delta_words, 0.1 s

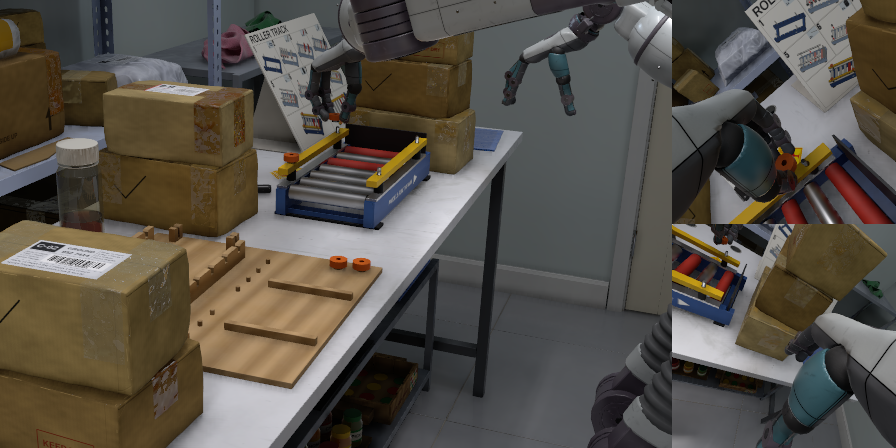R 448 451 2033, 0 100 0, -80 0 60, 119, tips 21 -14 152, 30 130 154, 6 130 155. L 13 474 1988, 1 100 -1, 84 -1 -54, 20, tips 21 -36 153, 34 -77 155, 9 -76 154. Base. Camera 617, 1 34 94, 100 -3 0

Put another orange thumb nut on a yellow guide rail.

R up 1 near 1 tipaway 0t500500500i500500500m500500500 L left 2 down 2 away 1 tipaway 0 close 15t501490497i499505499m500503499 B500500500
